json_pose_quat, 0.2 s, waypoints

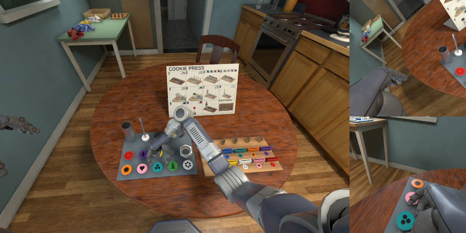R 386 41 810, -52 1 -86, -1 100 2, 35, tips 15 12 124, 15 81 125, 7 43 74, -10 40 66, -21 39 60. L 322 370 1081, 0 0 -100, -100 0 0, 96, tips 15 12 123, 21 -106 124, 4 -106 125, -13 -107 122, -28 -104 102. Base. Camera 112 -4 1391, 68 -6 -73, -8 -100 0
{"right": {"position": [0.386, 0.041, 0.810], "rotation": [0.267, 0.007, -0.964, -0.008], "gripper": 0.035, "thumb": [0.015, 0.012, 0.124], "index": [0.015, 0.081, 0.125], "middle": [0.007, 0.043, 0.074], "ring": [-0.010, 0.040, 0.066], "little": [-0.021, 0.039, 0.060]}, "left": {"position": [0.322, 0.370, 1.081], "rotation": [0.000, 0.708, -0.707, 0.001], "gripper": 0.096, "thumb": [0.015, 0.012, 0.123], "index": [0.021, -0.106, 0.124], "middle": [0.004, -0.106, 0.125], "ring": [-0.013, -0.107, 0.122], "little": [-0.028, -0.104, 0.102]}, "base": [0.000, 0.000, 0.000]}

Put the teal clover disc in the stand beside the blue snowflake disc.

{"right": {"position": [0.385, 0.053, 0.808], "rotation": [0.268, 0.004, -0.963, -0.014], "thumb": [0.016, 0.011, 0.125], "index": [0.015, 0.082, 0.125]}, "left": {"position": [0.322, 0.369, 1.082], "rotation": [0.001, 0.707, -0.707, 0.000]}}
